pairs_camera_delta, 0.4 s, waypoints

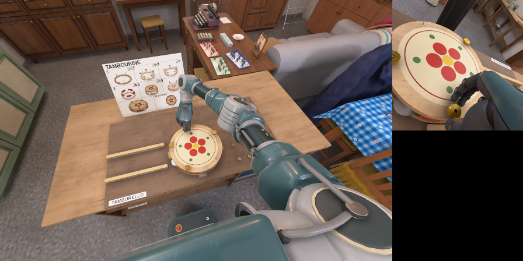R -41 -27 779, 0 54 84, -16 83 -53, 29, tips 15 25 124, 24 69 125, 6 69 125, -10 40 66, -22 40 59. Base. Camera 722, 0 -54 -84

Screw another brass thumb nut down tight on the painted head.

position x=+0 y=+0 z=+0 rotation rx=-0.1 ry=+1.0 rz=+1.9 grip=-12 thumb thumb_x=+0 thumb_y=+6 thumb_z=+0 index index_x=+0 index_y=-7 index_z=+0 middle middle_x=+0 middle_y=-6 middle_z=+0 ring ring_x=+0 ring_y=+0 ring_z=+0 little little_x=+0 little_y=+0 little_z=+0 | base forward=+0 left=+0 turn_left=+0.0
